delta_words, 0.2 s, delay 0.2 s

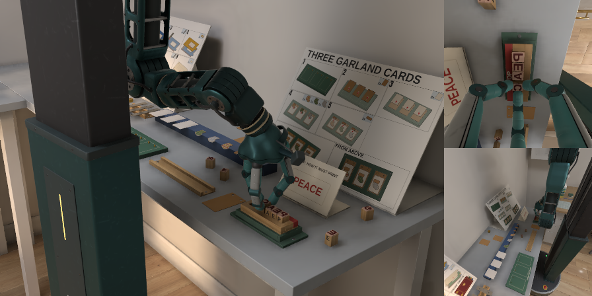R 84 503 952, 2 100 1, -99 2 -15, 14, tips 0 -19 152, 15 9 152, -8 5 148. Base. Camera 1406, 0 38 92, 100 0 0

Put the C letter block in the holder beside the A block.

R right 3 down 4 near 4 tipaway 0 close 13t501510496i488491493m503499498 B500500500
